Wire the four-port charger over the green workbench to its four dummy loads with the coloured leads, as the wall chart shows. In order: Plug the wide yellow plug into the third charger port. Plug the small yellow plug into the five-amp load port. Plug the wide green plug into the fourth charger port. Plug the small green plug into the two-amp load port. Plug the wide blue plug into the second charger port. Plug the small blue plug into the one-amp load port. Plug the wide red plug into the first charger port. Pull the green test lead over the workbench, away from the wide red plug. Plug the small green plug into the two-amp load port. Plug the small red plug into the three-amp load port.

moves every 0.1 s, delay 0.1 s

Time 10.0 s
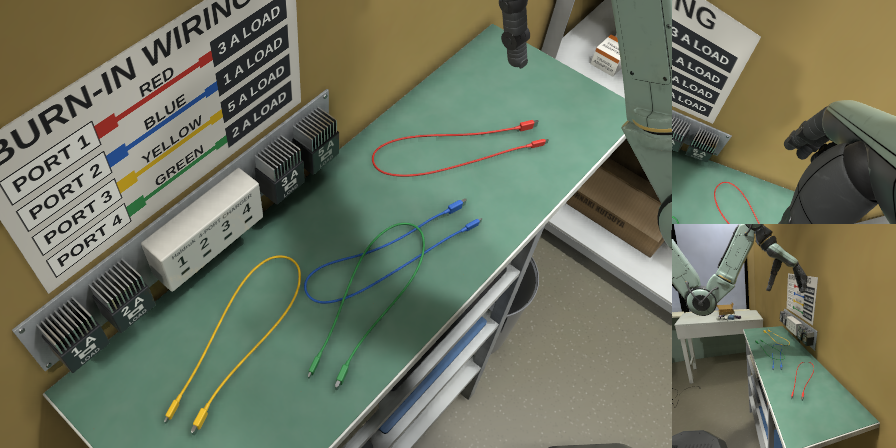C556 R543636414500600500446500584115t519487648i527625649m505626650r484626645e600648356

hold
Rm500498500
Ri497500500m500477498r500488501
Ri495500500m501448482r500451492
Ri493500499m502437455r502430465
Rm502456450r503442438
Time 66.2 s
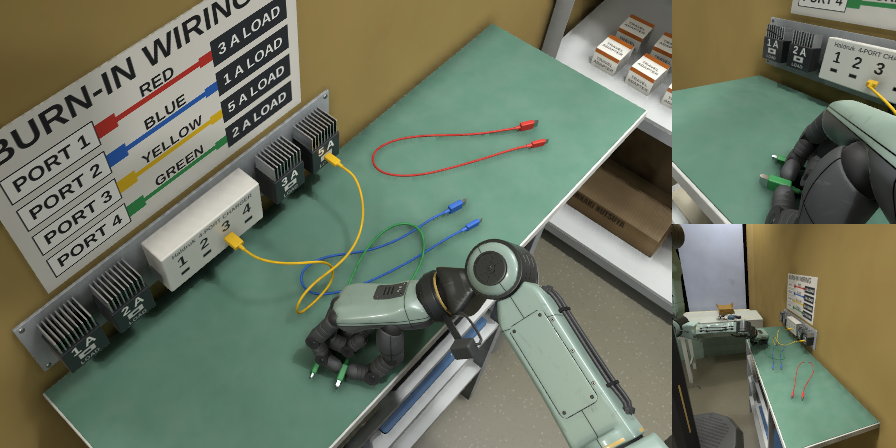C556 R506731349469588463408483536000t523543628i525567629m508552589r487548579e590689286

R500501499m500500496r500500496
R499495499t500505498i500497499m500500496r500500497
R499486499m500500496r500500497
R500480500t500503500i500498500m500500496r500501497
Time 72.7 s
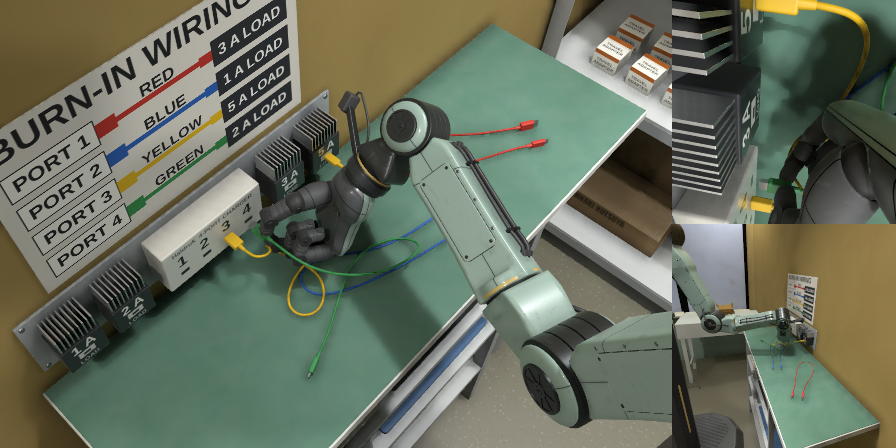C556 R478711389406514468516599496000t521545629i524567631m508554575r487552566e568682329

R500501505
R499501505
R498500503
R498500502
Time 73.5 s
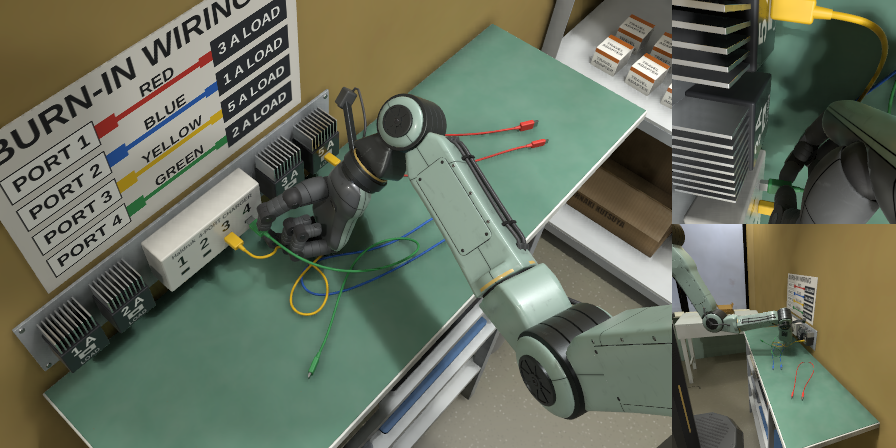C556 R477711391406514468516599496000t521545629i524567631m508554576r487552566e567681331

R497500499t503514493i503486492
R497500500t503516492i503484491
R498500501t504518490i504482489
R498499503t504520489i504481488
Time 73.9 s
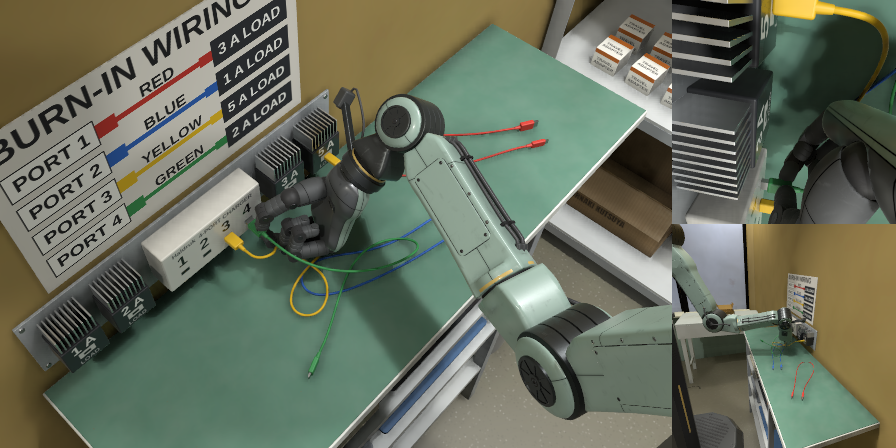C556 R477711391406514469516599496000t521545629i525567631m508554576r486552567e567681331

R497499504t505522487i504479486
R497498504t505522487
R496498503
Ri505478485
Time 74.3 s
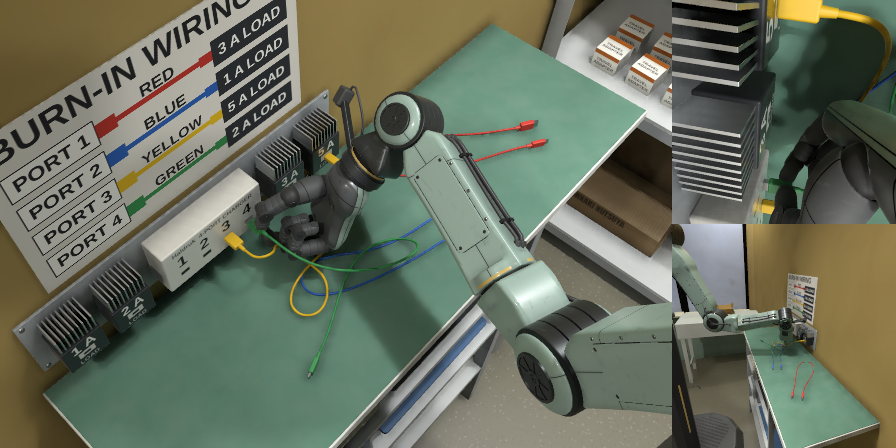C556 R476711392406514468516599495000t520545629i524567632m508554576r486552567e566681332

R496499503
hold
hold
R496498503
R495498504
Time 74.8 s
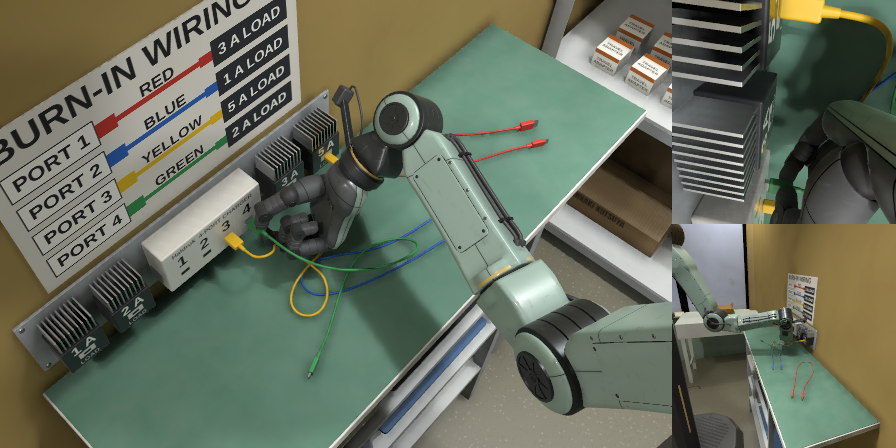C556 R476711392406514468516599495000t520545629i524567632m508554576r486552567e566680332

R494498504
R493498504
R493498505
R493497505
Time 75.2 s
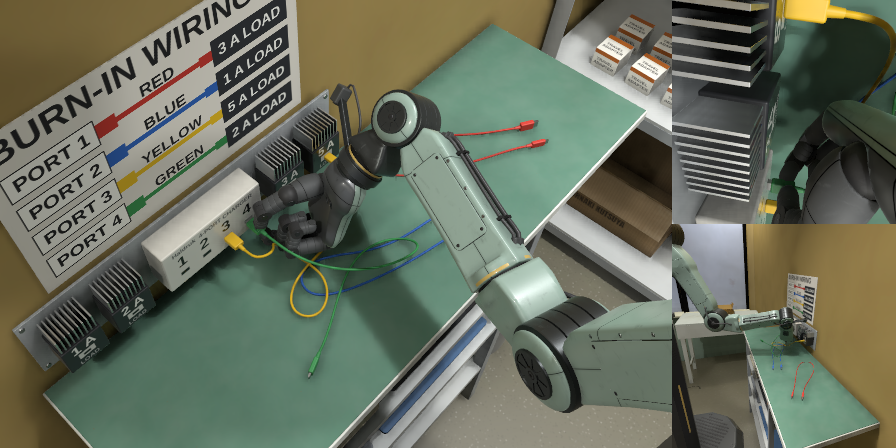C556 R475711393406514468516599495000t518546628i524567632m508554576r486552567e566680332

R493498505
hold
R494497504
R494498504
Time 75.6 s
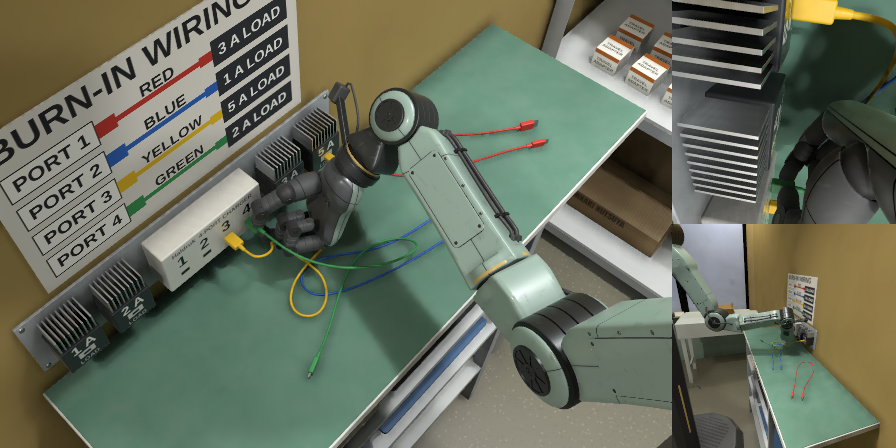C556 R475711393406514468516599495000t518546628i524567632m508554576r486552567e565680333

R496499503
R499500502
R501500500
R502500498
hold
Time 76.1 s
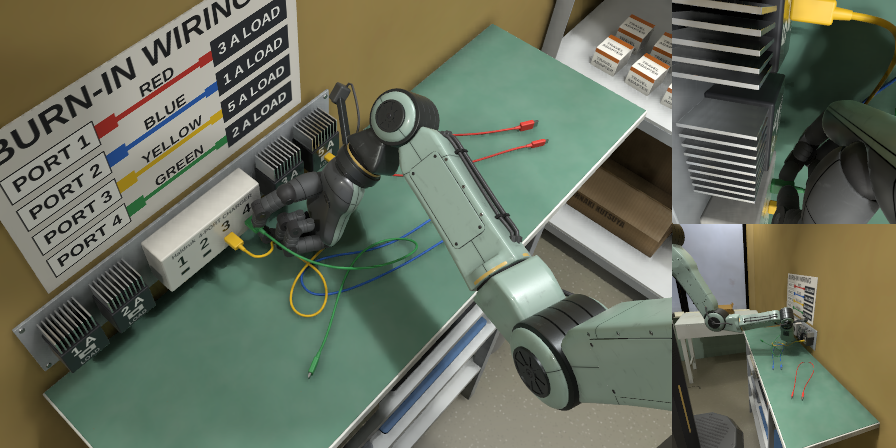C556 R475711393406514469516599495000t519545628i525567632m508554576r486552567e566680333

hold
hold
Rt505515491i503485489m500499503r500499503
Rt504503497i501498495m500498509r500497508
Rt503493500i499507498m500499508r500499508
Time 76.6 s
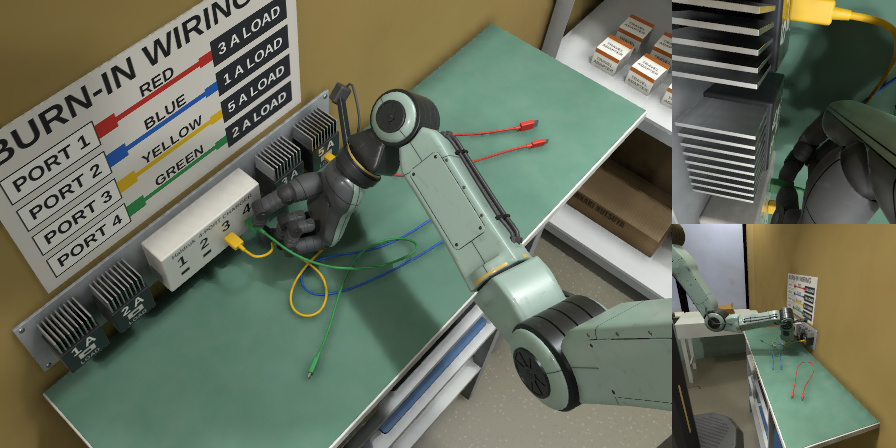C556 R475711393406514468516599496000t519545628i525567632m508554576r487552568e566680333

Rt502492501i498509499m500499509r500498508
Rt502492501i498509501m500500506r500499505
Rt500496501i499503501
Rt500499500
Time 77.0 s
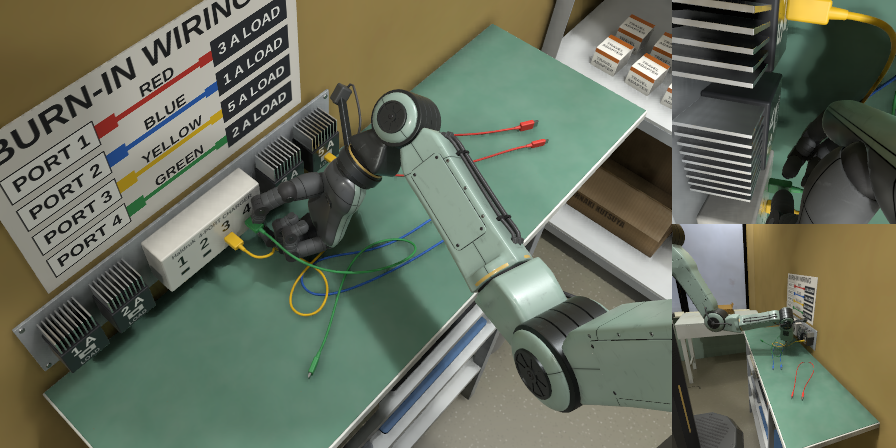C556 R476711393406514468516599496007t522538629i524575630m508552588r487549578e566680332

R501500499t500501500m500500501
R505500500t500501500
R509500501
R516500501
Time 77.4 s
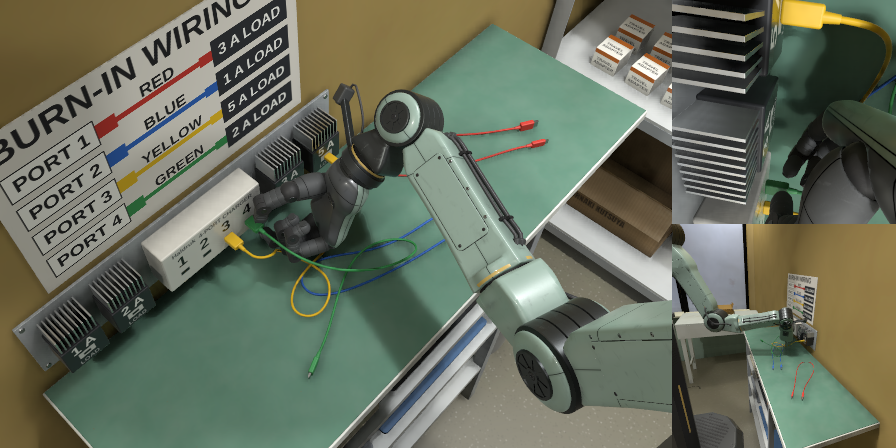C556 R476711393406514468516599496008t522537629i523576631m508552589r487549579e566680332

R522500500
R522500498
R519500497
R511500498
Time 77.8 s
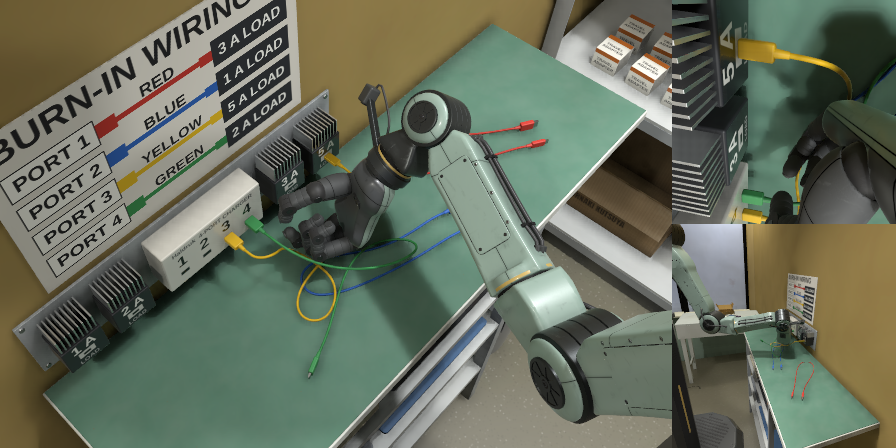C556 R486711392406514469516599496007t522537629i523576631m508552590r487549579e570682330

hold
hold
hold
R503489496501499501500i500499500
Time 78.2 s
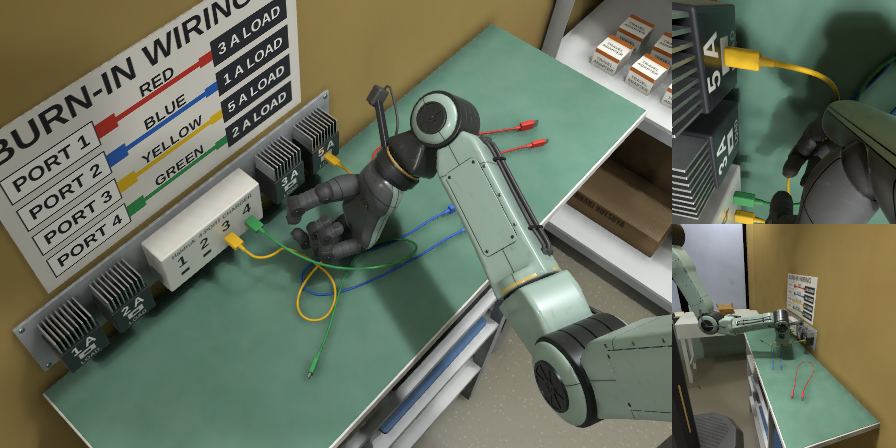C556 R488711392406514468516599496007t522537629i523576631m508552590r487549579e571683329

R506478493503497502500t500500499i500498499
R508476490507493503500t500503498i501496498m500500497r500500498
R507477488511489504500t500499500i500499500m499500500r500500501
R506482488513488505500t500500501i500501501m500500501r500500501
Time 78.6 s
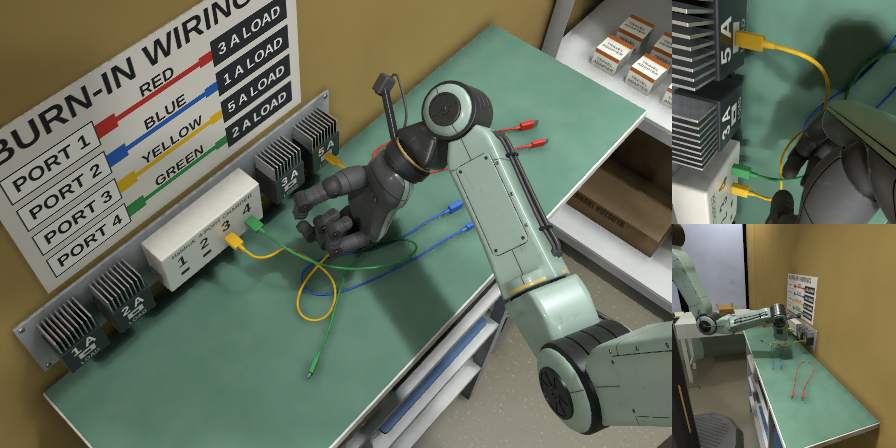C556 R491702389408514463513599505005t522539628i524573630m508552588r487549578e573683327

R505488489513487505500
R504492490513487505500
R503494491513487505500
R503496491513488505500
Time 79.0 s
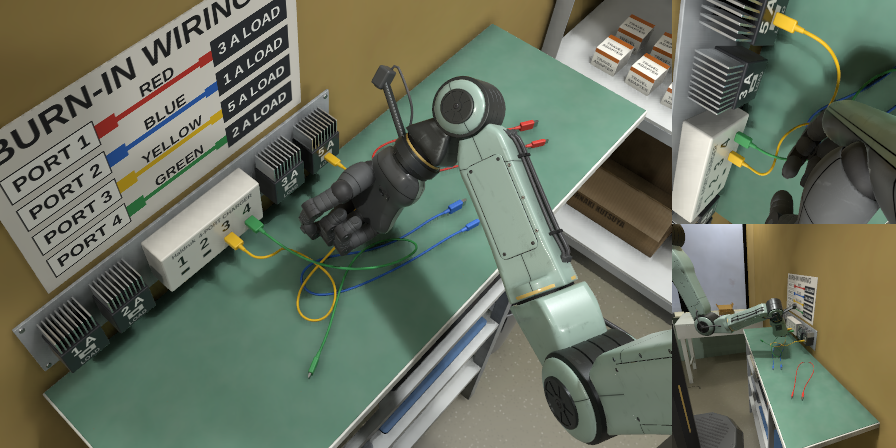C556 R493697383416516448502596527006t522538629i524575631m508552590r487549580e574684325

R503497491513488505500
R503498491513488505500
R502499492512488505500
R502500492512488504500
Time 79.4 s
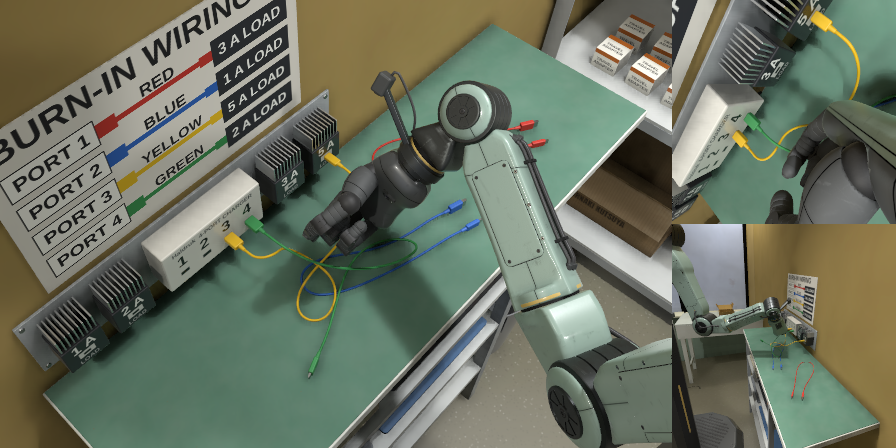C556 R495696379425522437488589545006t522538629i524575631m508552590r487549580e575685323

R502501492513488504500
R501501492513488504500
R501501492513488504500
R502502492513487504500
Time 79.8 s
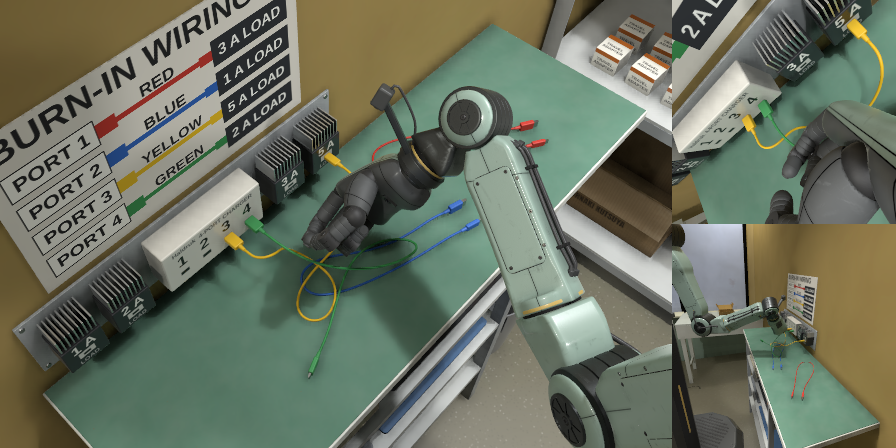C556 R496697375436531429473577558006t522538629i524575631m508552590r487549580e575686321

R501503492513487504500
R501503493513488504500
R501503492513488504500
R501504492513488504500
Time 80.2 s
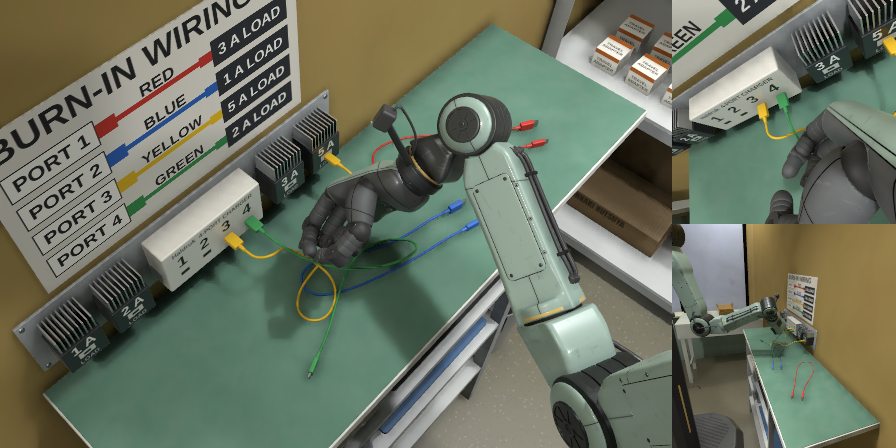C556 R497699371448542426457562565006t522538629i524575631m508552590r487549580e576686319

R501504493513488504500
R501505493513488504500
R501505492513488503500
R501506492513488503500
